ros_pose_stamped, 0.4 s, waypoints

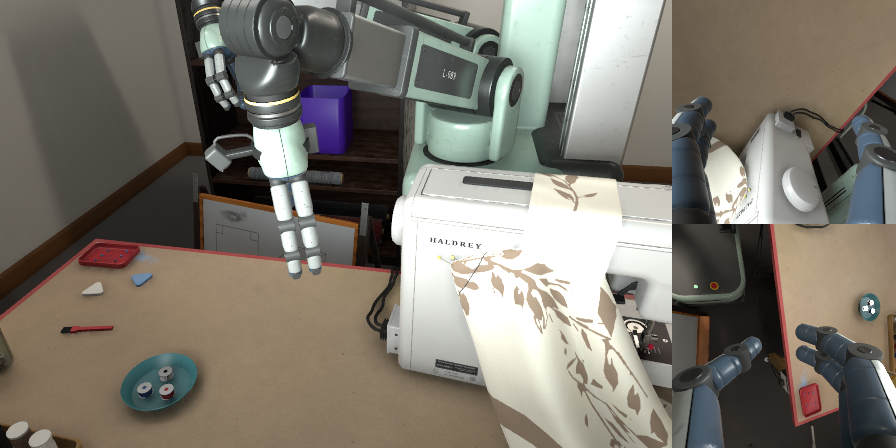R 499 196 303, -33 34 -88, 8 94 33, 32, tips 0 -30 146, 12 19 147, -12 19 147. L 249 592 261, -3 -9 -100, 43 -90 7, 126, tips 0 75 145, 12 -74 147, -12 -74 147. Camera 60 1096 573, 23 -84 -50, -97 -24 -4
right_pose: {position: {x: 0.4994, y: 0.1960, z: 0.3030}, orientation: {x: -0.008, y: -0.970, z: -0.172, w: 0.174}}
right_gripper: {position: 0.0320}
right_thumb: {thumb_x: 0.0000, thumb_y: -0.0303, thumb_z: 0.1457}
right_index: {index_x: 0.0115, index_y: 0.0188, index_z: 0.1467}
right_middle: {middle_x: -0.0115, middle_y: 0.0188, middle_z: 0.1467}
left_pose: {position: {x: 0.2490, y: 0.5916, z: 0.2610}, orientation: {x: 0.974, y: 0.220, z: -0.027, w: 0.041}}
left_gripper: {position: 0.1261}
left_thumb: {thumb_x: 0.0000, thumb_y: 0.0751, thumb_z: 0.1454}
left_index: {index_x: 0.0115, index_y: -0.0741, index_z: 0.1465}
left_middle: {middle_x: -0.0115, middle_y: -0.0741, middle_z: 0.1465}

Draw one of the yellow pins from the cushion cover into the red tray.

right_pose: {position: {x: 0.4237, y: 0.2868, z: 0.2898}, orientation: {x: 0.004, y: -0.932, z: -0.203, w: 0.301}}
right_gripper: {position: 0.0166}
right_thumb: {thumb_x: 0.0000, thumb_y: -0.0191, thumb_z: 0.1458}
right_index: {index_x: 0.0115, index_y: 0.0168, index_z: 0.1468}
right_middle: {middle_x: -0.0115, middle_y: 0.0168, middle_z: 0.1468}
left_pose: {position: {x: 0.1617, y: 0.6374, z: 0.2366}, orientation: {x: 0.948, y: 0.309, z: -0.040, w: 0.059}}
